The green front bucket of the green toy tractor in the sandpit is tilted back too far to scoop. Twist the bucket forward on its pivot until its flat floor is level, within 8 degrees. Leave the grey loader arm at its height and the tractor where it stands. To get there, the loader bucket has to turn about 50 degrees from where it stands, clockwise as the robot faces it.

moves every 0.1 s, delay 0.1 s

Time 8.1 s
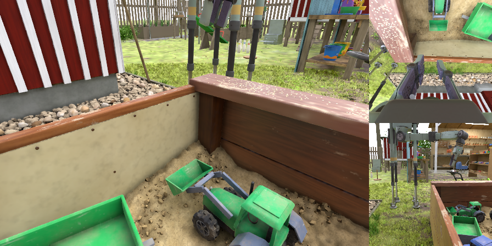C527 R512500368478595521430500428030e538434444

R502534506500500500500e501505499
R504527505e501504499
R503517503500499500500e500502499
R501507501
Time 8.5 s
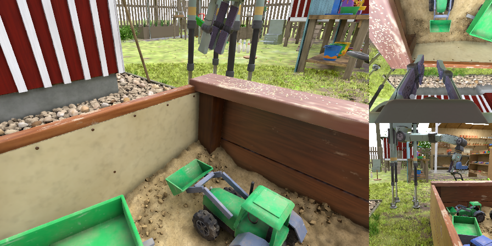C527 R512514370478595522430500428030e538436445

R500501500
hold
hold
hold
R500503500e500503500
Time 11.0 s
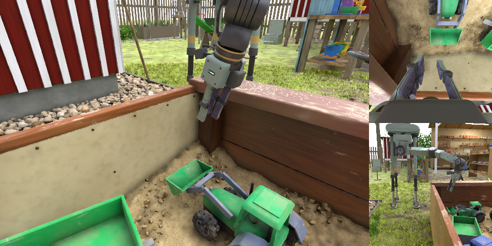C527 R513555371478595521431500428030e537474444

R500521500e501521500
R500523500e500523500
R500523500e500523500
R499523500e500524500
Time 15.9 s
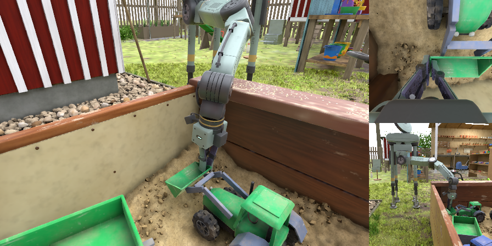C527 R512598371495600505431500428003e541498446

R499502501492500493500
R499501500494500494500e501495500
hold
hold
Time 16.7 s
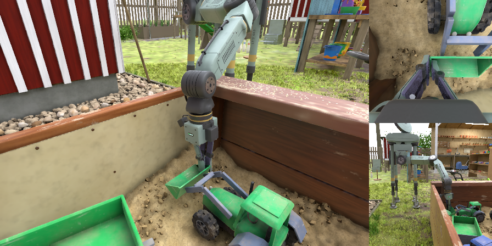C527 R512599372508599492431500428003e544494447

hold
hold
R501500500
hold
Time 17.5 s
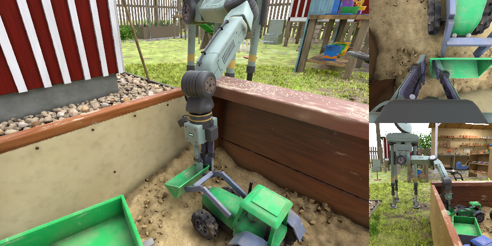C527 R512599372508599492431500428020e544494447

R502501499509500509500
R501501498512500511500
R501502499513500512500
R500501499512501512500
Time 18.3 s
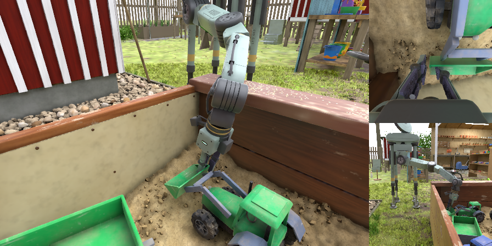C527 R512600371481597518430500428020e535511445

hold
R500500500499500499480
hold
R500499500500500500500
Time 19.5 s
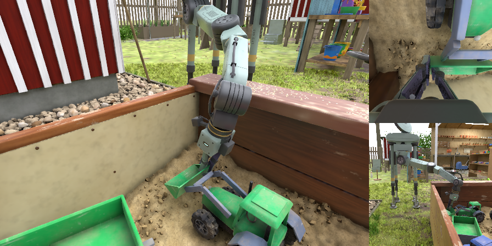C527 R512600371480596519430500428003e533512445

R500501500495500495500
R499502500493500493500e520481504
R499503501491501491500
R499503500489501489500
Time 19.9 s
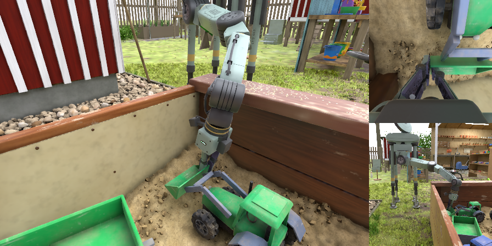C527 R512600371486598514431500428003e538508446

R500503501488501488500
R499503501488501489500
R500503501489501490500
R500503500492500492500
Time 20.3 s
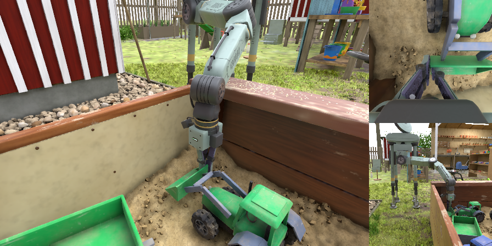C527 R512601372502600498430500428003e543499447

R500502500494500495500
R500502500497500497500
hold
hold
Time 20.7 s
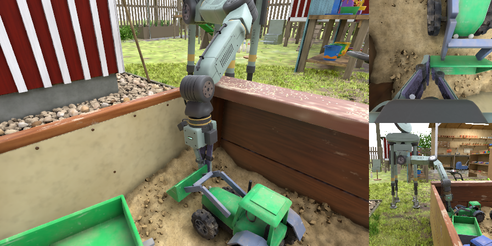C527 R512602372510599489430500428003e543495446

R500500500500501500518
hold
hold
hold
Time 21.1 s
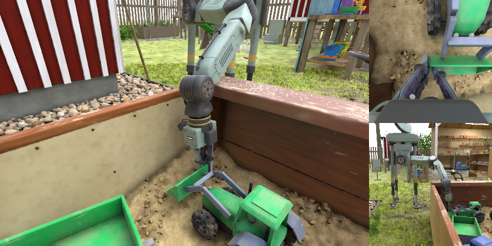C527 R512602372511599489430500429012e543495446

hold
hold
R500499500
R499492500
R499484501
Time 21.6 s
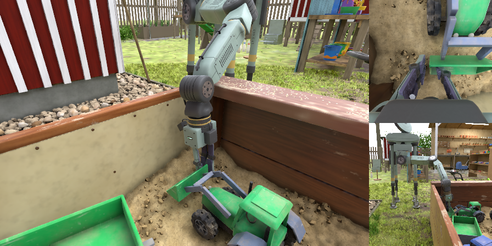C527 R512602372511599489430500429024e543495446

R498474502
R497469503499500500500
R499469499496500501500
R504472495493500502524
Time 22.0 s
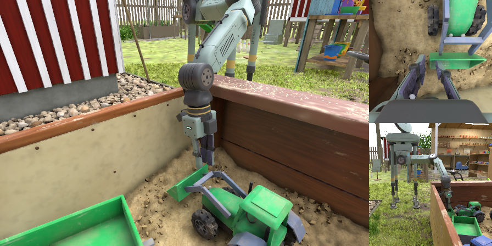C527 R511593372511599489430499429024e545489448

R507472491491501503500
R509469487489502504540e517476512
R510468485489502504535
R510470484490502503540
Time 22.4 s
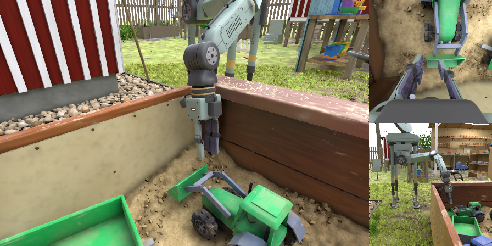C527 R513580369507597476429488430039e552480452

R510473485491501503536
R509478487493501502500
R506488492496501501500
R502495496498500501500
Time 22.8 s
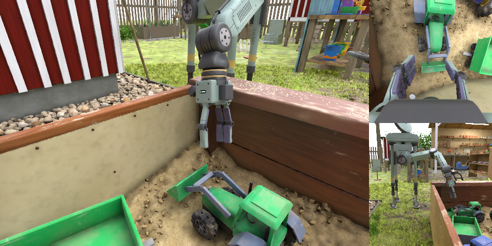C527 R518569363503593464429477434074e557474456

hold
hold
hold
hold
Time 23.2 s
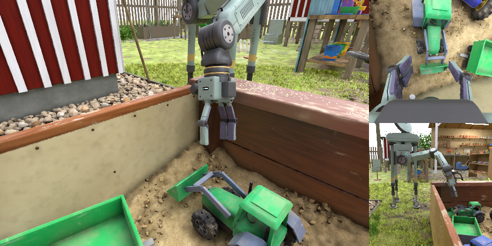C527 R518568362502593462429475434084e558474457

hold
hold
hold
hold
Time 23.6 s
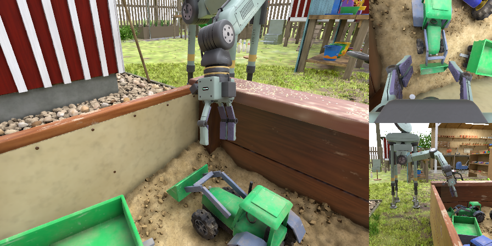C527 R518568362502593462429475434084e558474457

hold
hold
hold
hold
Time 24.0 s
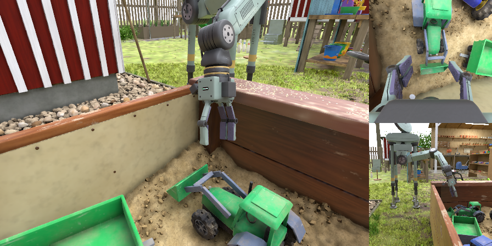C527 R518568362502593462429475434084e558474457

done
